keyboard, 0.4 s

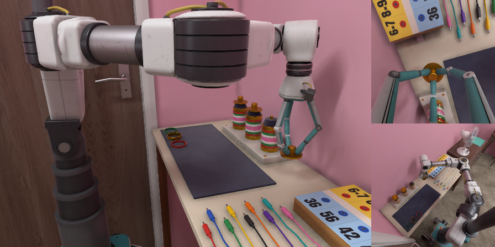R 276 316 676, 1 100 0, -85 1 53, 16, tips 0 -14 198, 12 7 199, -12 8 198. Base. Camera 416, -1 32 95, 100 4 0

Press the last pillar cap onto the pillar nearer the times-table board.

> a3 r49 w77 e11 x15
